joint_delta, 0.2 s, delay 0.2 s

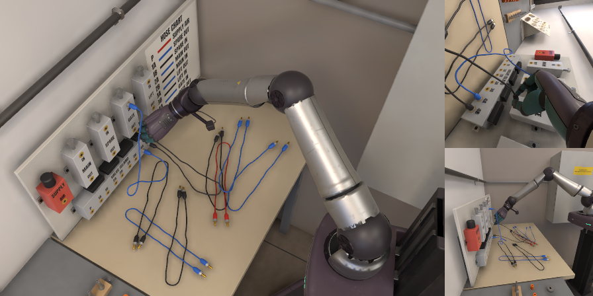R joints 43 60 15 67 -121 -49 10, 703 -256 192, 72 -16 -68, 22 98 0, 3, tips 16 34 124, 16 59 125, 6 45 64, -10 43 57, -21 41 52. Torso joints 791. Base. Camera 245 507 1280, 16 -57 -80, -96 -27 0

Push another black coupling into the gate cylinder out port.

R498501499496500500503497t500506498i501494498m500500500r500500500l500500500 B500500500
